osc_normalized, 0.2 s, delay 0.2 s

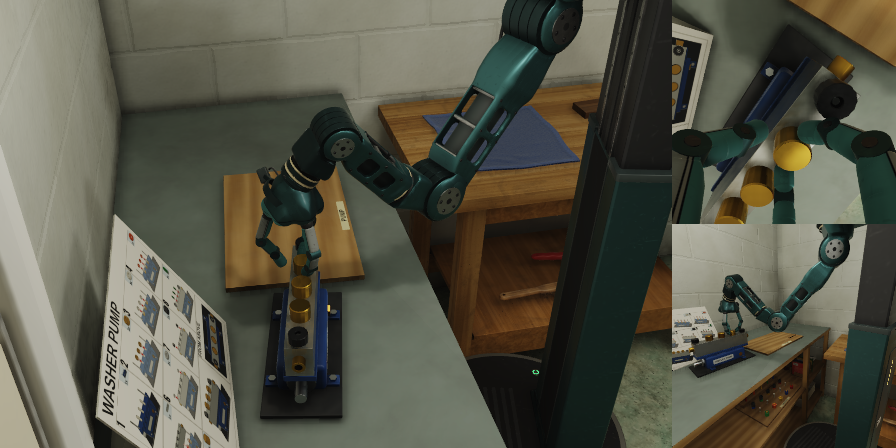R 481 255 160, 0 0 -100, -99 -15 0, 35, tips 0 -24 152, 19 11 151, -27 16 154. Base. Camera 334 1253 934, 6 -82 -57, -100 -7 -2

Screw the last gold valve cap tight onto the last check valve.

[0.006, -0.220, 0.000, 0.003, -0.003, 0.110, 0.73, 0.000, -0.006, -0.001, -0.009, -0.007, -0.005, 0.000, 0.000, 0.000, 0.002, 0.000, 0.002]
